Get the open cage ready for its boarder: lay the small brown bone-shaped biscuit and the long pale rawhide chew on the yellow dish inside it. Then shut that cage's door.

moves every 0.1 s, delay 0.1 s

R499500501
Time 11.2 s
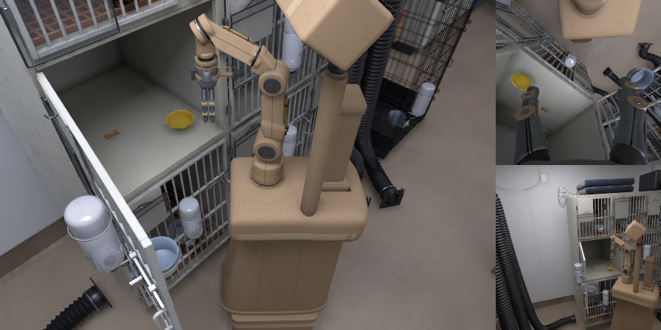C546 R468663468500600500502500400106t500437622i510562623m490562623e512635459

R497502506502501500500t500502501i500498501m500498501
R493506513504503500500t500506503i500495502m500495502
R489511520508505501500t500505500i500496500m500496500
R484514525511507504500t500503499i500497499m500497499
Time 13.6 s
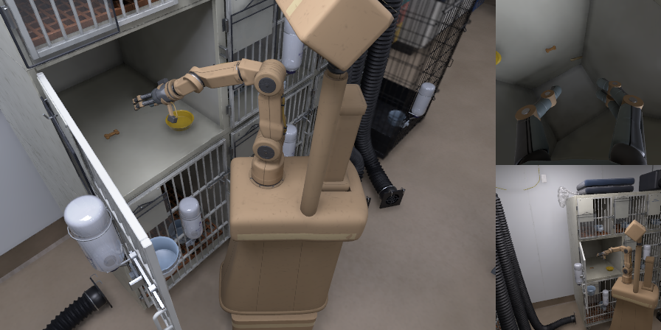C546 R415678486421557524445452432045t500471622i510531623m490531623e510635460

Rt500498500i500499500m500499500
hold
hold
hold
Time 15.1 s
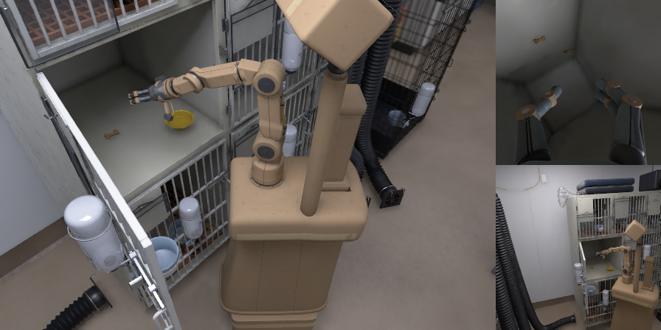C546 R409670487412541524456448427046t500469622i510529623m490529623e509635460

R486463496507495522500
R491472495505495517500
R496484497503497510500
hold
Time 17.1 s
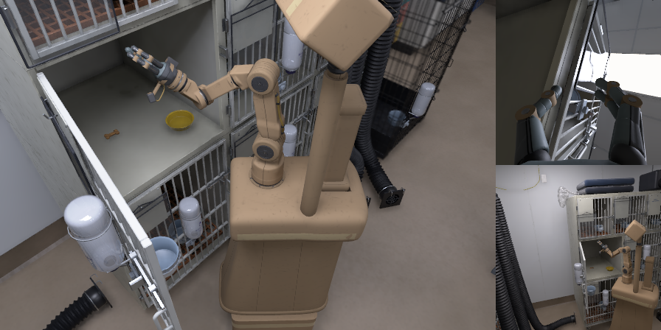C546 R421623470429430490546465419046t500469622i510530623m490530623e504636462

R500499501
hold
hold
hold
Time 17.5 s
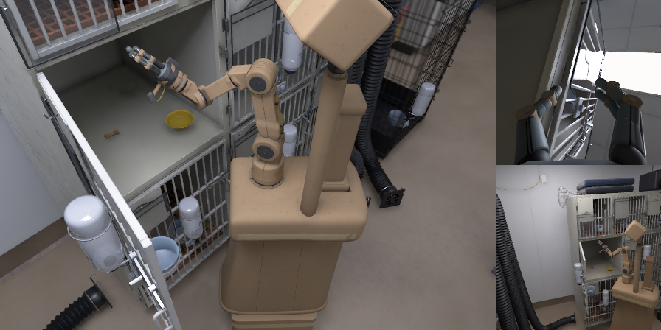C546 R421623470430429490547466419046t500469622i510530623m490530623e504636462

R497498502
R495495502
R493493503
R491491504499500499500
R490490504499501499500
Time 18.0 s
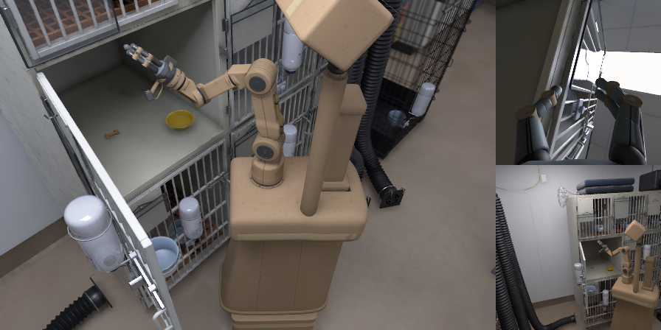C546 R419621470430429490547465419046t500469622i510530623m490530623e504636462

R491490503
R492491502
R494491501500500499500
R495492500499501499500
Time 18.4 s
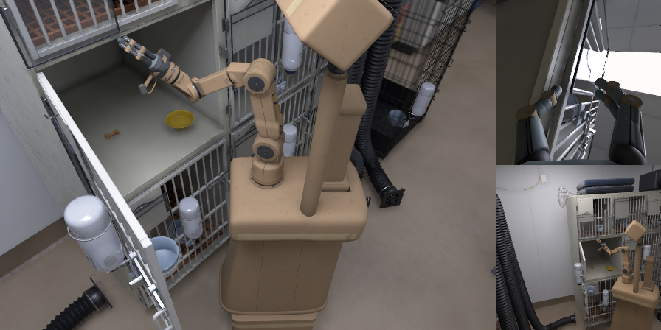C546 R416616471429430491546465418046t500469622i510530623m490530623e503636462

R496492500
R496493500
R497493499
R498495499500500499500
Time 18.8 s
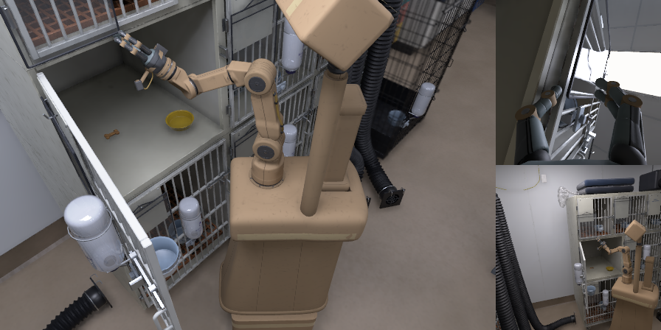C546 R414613470429430492545464418046t500469622i510530623m490530623e504636462

R500496498
R502497497
R503499497
R504499498
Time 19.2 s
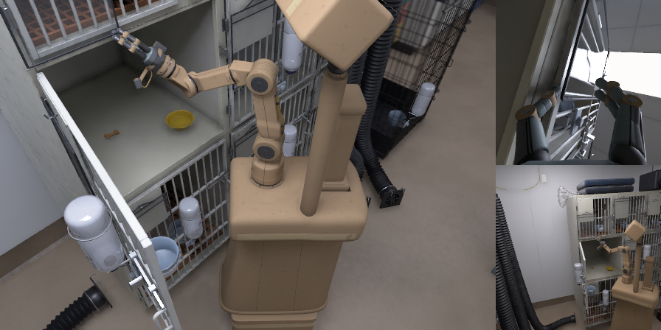C546 R415611468428431492545463418046t500469622i510530623m490530623e505635461

R504498497500500501500
R505497497501499501500
R505496496501498502500
R505497496502497502500
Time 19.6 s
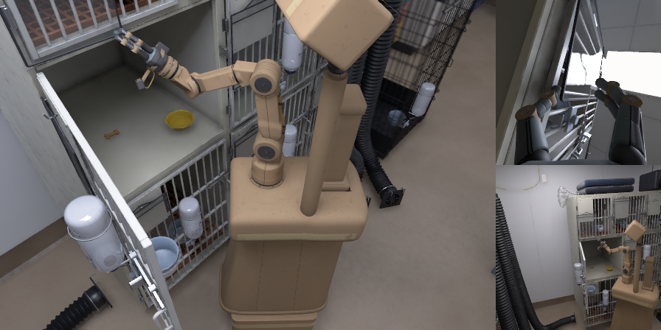C546 R418610467429430491546465418046t500469622i510530623m490530623e508635460

R506498496503497503500
R507499496503497503500
R507499496503496503500
R505499497502497503500
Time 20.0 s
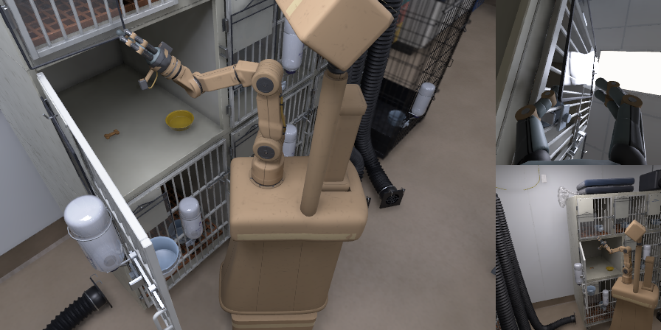C546 R421609464433427485551470419046t500469622i510530623m490530623e508635460

R502500499502498502500
R500500500
hold
hold
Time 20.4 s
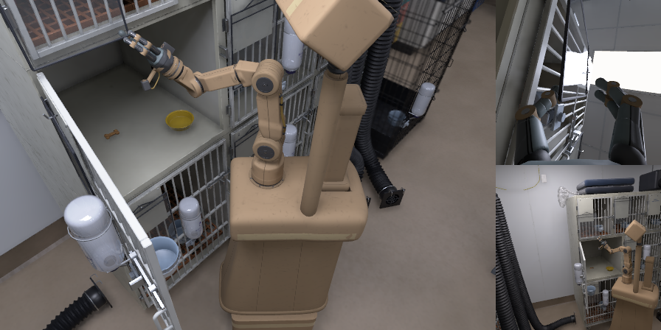C546 R422609463435426481554473420046t500469622i510530623m490530623e508635460

R499500502500497501500t500503500i500497500m500497500
R500501503501494502500t500505500i500495500m500495500
R499502504502490504500t500505500
R499502505502488504500t500505500i500495500m500495500
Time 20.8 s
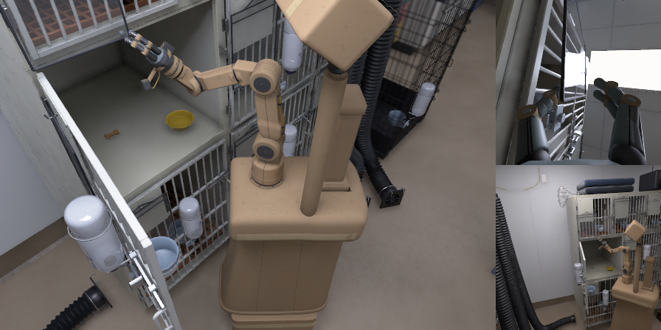C546 R423609463440424474562477425039t500473622i510526623m490526623e505636462

R499502505502489504500t500505500i500495500m500495500
R500502503501492503500t500505500i500495500m500495500
R499501502501496501500t500505500i500495500m500495500
Rt500505500i500495500m500495500
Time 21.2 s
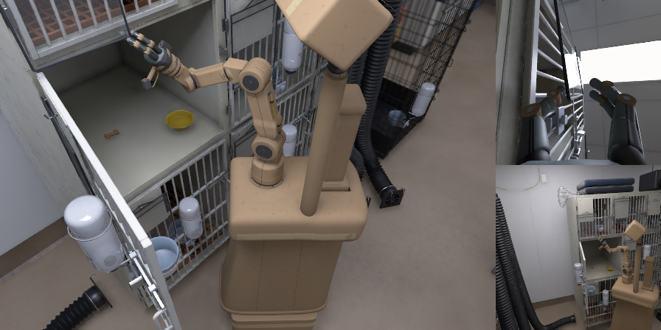C546 R423609464446423465571481432028t500479622i510521623m490521623e500636464

Rt500505500i500495500m500495500
Rt500505500i500495500m500495500
Rt500505500i500495500m500495500
Rt500505500i500495500m500495500
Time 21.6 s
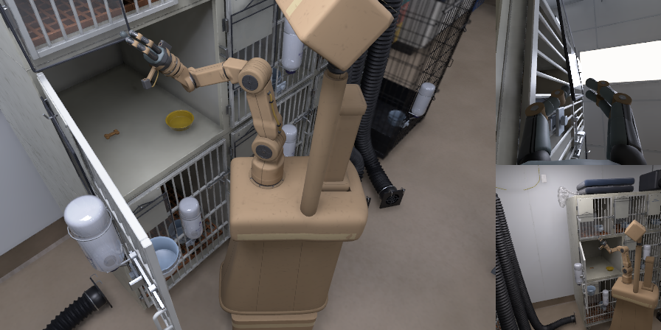C546 R423609464446423465571481432016t500485622i510515623m490515623e500636464

Rt500505500i500495500m500495500
Rt500505500i500495500m500495500
Rt500505500i500495500m500495500
Rt500505500i500495500m500495500
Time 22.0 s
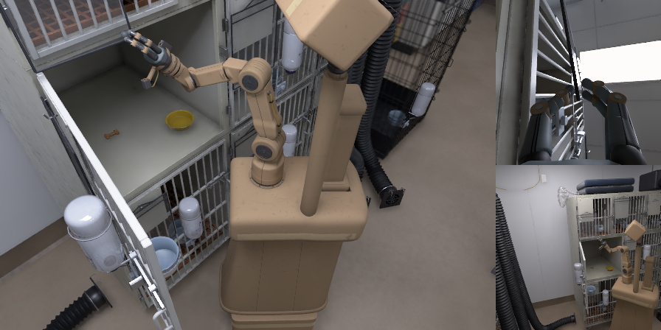C546 R423609464446423465571481432005t500490622i510510623m490510623e500636464

Rt500505500i500495500m500495500
Rt500500499i500495500m500500499
Rt500509496i500494497m500493497
Rt500518490i500488493m500486493
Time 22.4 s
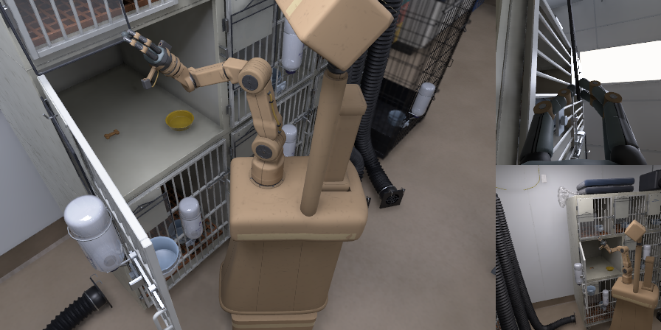C546 R423609464446423465571481432001t500492622i510506623m490508623e500636464

Rt500525485i500484491m500481490
Rt500523485i500484491
Ri500483491m500481491
Rt500522486m500481490
hold
R499499502
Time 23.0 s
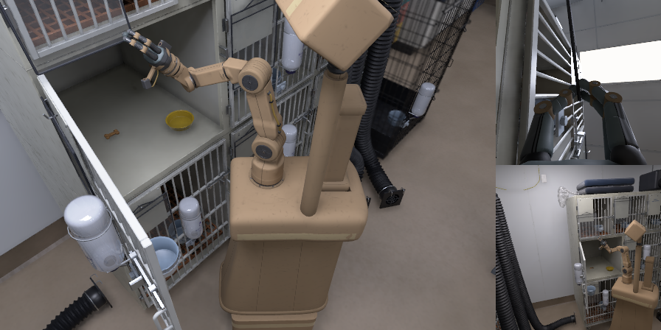C546 R423609464446423465571481432000t500494622i510506623m490507623e500636464

R499497502
R499496502
R499497502
hold
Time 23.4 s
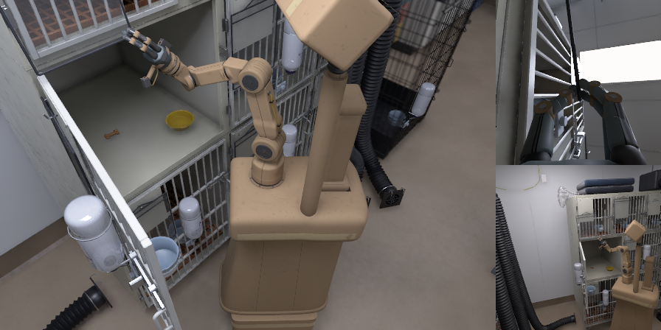C546 R423608464446423465571481432000t500494622i510506623m490507623e500636464

hold
hold
R498498502
R498497502
R499497502
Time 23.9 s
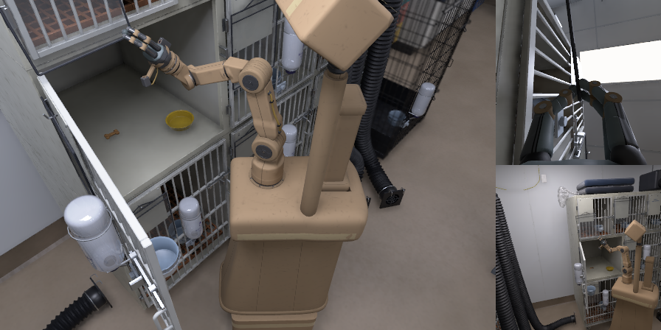C546 R423607464446423465571481432000t500494622i510506623m490507623e500636464

R499498502
hold
hold
hold
R497502498498500502500
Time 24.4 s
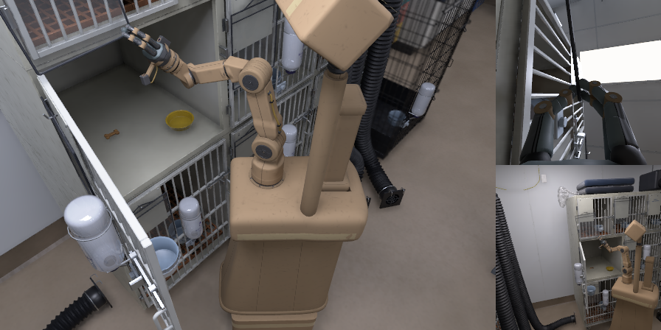C546 R423607464446423465571481432000t500494622i510506623m490507623e500636464

R495505495496501504500
R491507491494501505500
R489509488493501506500
R488509487494502506500
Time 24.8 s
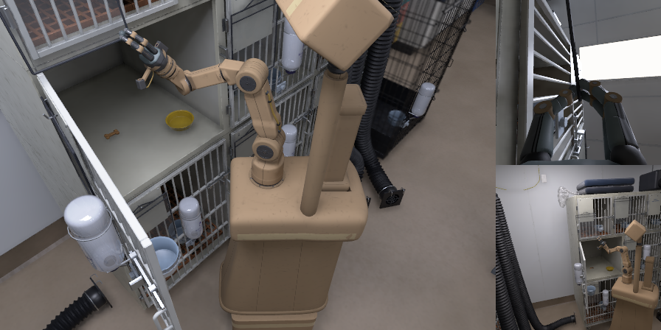C546 R420609461451418471572481433000t500494622i510506623m490507623e495638464

R487508487494502505500
R487506487494502505500
R487505487495501505500
R486504487495501504500
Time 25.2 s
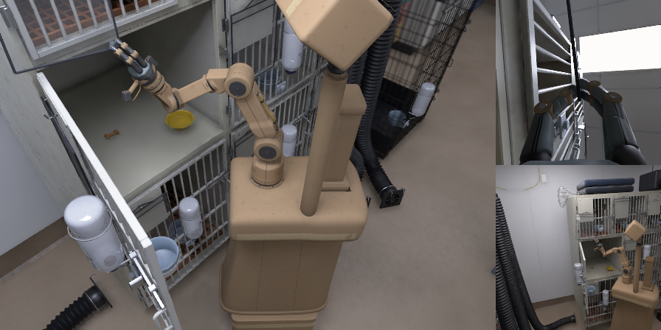C546 R414612454458411481571481433000t500494622i510506623m490507623e486641461

R486503487495501504500
R486503487495501505500
R486502487495502505500
R486501487495502504500
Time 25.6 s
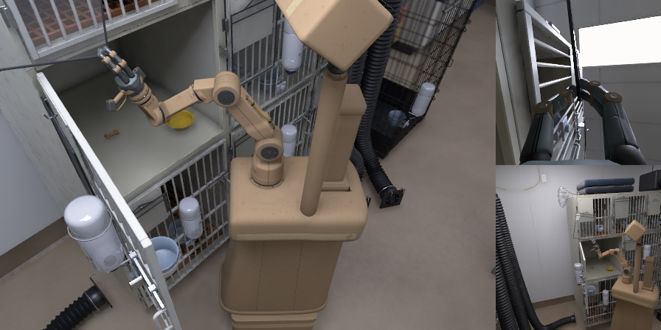C546 R408613447465407489571481432000t500494622i510506623m490507623e478646457

R487501488495501504500
R490501490496501503500
R493501494498500502500
R496500498499500501500
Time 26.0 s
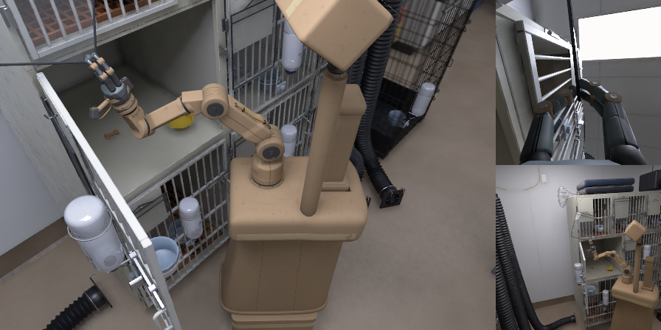C546 R404613443469405494571481433000t500494622i510506623m490507623e472652454

R498499500
hold
hold
hold
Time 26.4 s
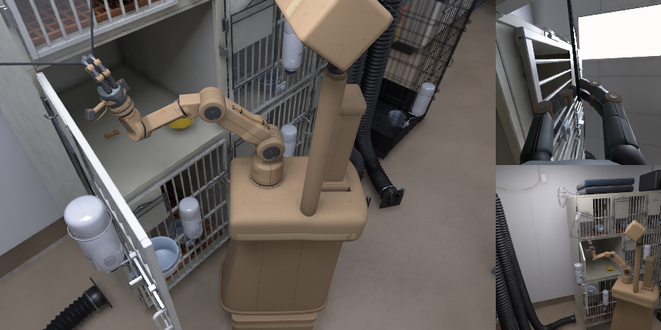C546 R404613442470405495571481433000t500494622i510506623m490507623e471652453

hold
R500500502
hold
R500499502
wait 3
R500498502
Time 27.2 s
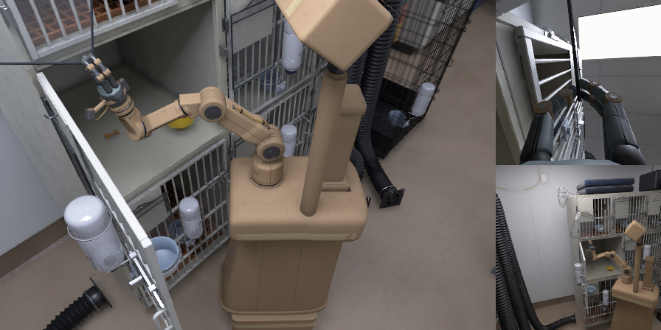C546 R404613442470405495571481433000t500494622i510506623m490507623e471652453

R500496502
R499496502
R499497502
hold
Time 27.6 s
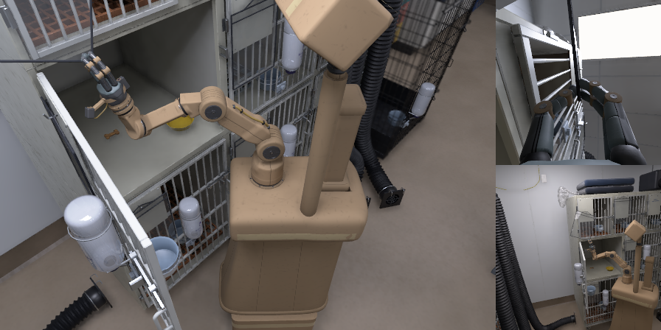C546 R403612442470405495571481433000t500494622i510506623m490507623e472652453

hold
hold
R499500502501500502500
R499500502503499504500
R499500502504498505500
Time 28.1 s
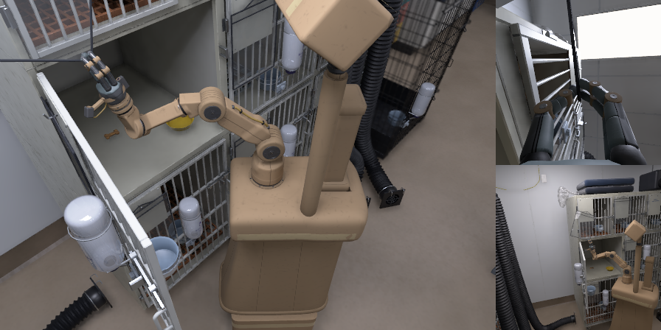C546 R403612442473404491573486433000t500494622i510506623m490507623e470653454

R499501502504498505500
R500500502
R500500502501500501500t500521487i500482490
hold
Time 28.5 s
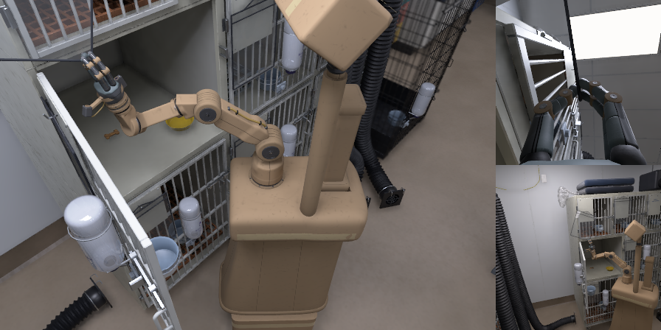C546 R403612443477403488574491433000t500494622i510506623m490507623e468655455

hold
hold
R500498501
R500497501500500501500
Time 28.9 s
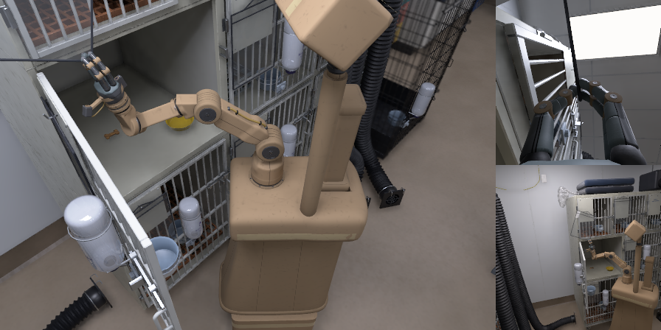C546 R403612443477403488574491433000t500494622i510506623m490507623e468655455

R501497501
R501496501501500501500
R502495500
R504495499500499501500
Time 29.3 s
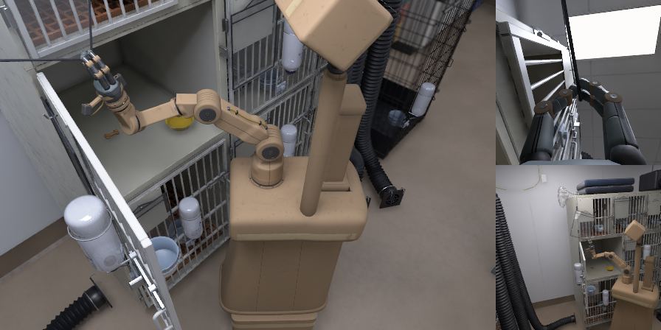C546 R404610442478403487574493433000t500494621i510506623m490507623e468655455

R506496497500499501500
R507496495
R507497495
R507497495
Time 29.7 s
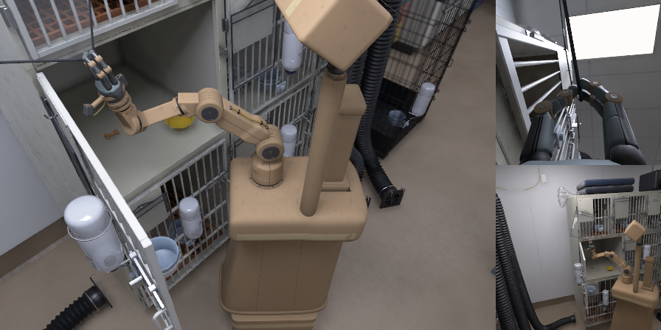C546 R406609439479403486575493434000t500495621i510506623m490507623e470653454

R506498497
R504499498
hold
hold
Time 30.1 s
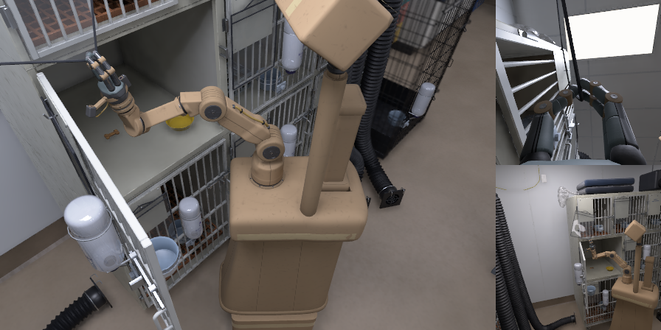C546 R408609438479403486575493434000t500495621i510506623m490507623e471652454

hold
R502500500
R503500499499500500500
R505500497498499499500t500520488i500481489m500480489
R508500495497498498500
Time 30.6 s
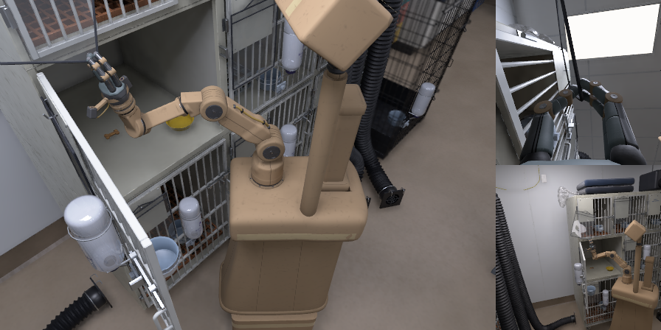C546 R409609437478403487575492435000t500495621i510506623m490507623e473651453

R510500492497498497500
R512500490496498497500
R512498491496497498500
R512495492496497498500
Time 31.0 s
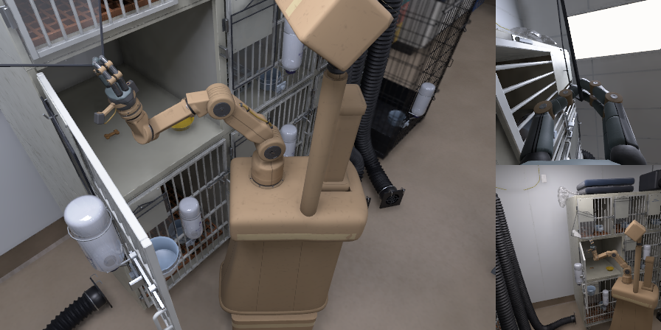C546 R414609432474404492577485438000t500494621i510506623m490507623e478647450

R513494493496497497500
R513494493496497497500
R512493493496497497500
R512493493496497497500
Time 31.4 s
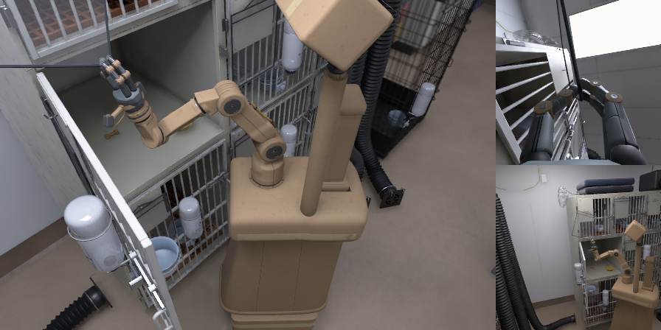C546 R420606429470405497579477443000t500494621i510506623m490507623e484643449

R513493493496497498500
R512492494496498498500
R512492494496498497500
R512492494496497497500
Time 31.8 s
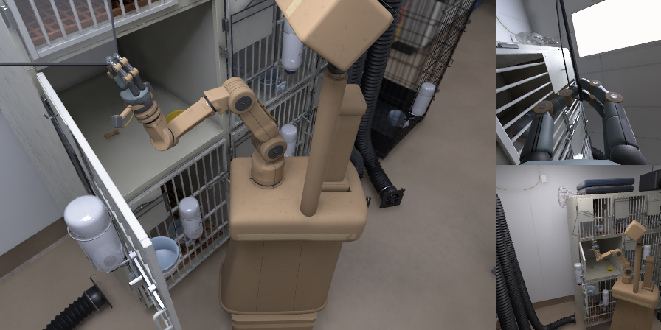C546 R426602425465406502580469448000t500494621i510506623m490507623e490640448

R511491494496497497500
R511491494496497497500
R509492495497498498500
R507493496497498498500
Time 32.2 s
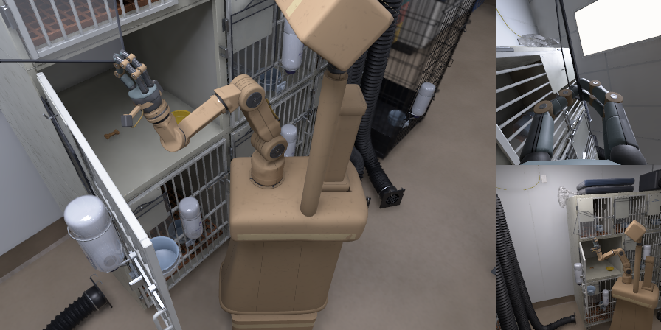C546 R431599422461408505580463453000t500494621i510506623m490507623e495639448

R505495498
R503497499499499500500
Rt500519489i500480489
R499500502500500500500
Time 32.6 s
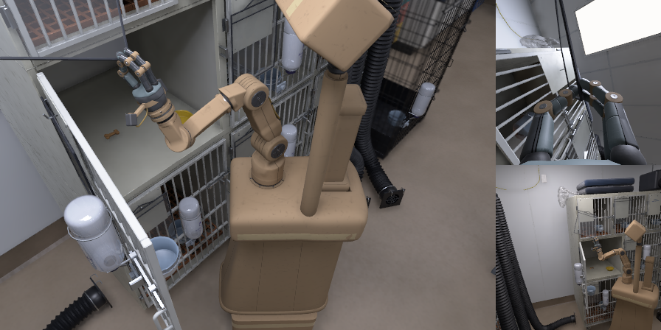C546 R432598421460409507580461455000t500494621i510506623m490507623e497638448

R499500502
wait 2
R500499500
R502498499499499499500
R504497497498498498500
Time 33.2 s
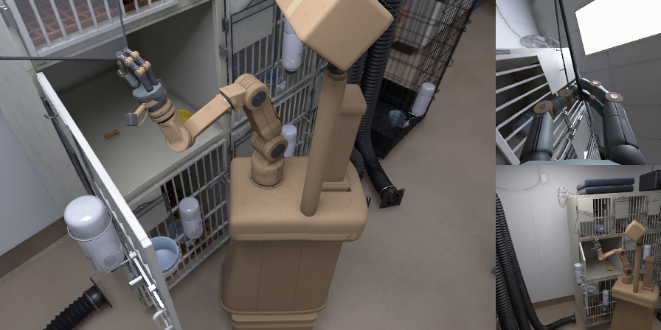C546 R433597420459409507580461456000t500494621i510506623m490507623e497638448

R507496495497498498500
R509495494497498497500
R510494493497497497500
R510491495497497497500
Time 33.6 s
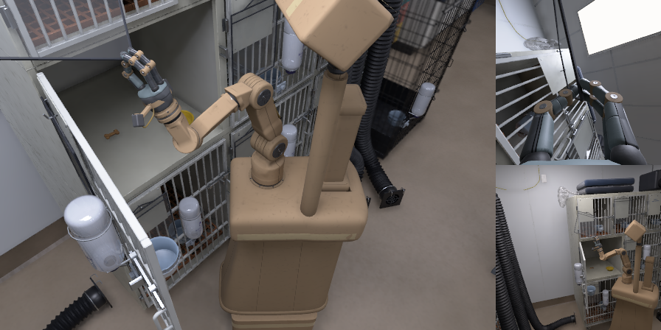C546 R437595417455411510580455460000t500494621i510506623m490507623e500637449

R510490496497497497500
R510489496497496497500
R509489497497496496500
R510488497496497496500
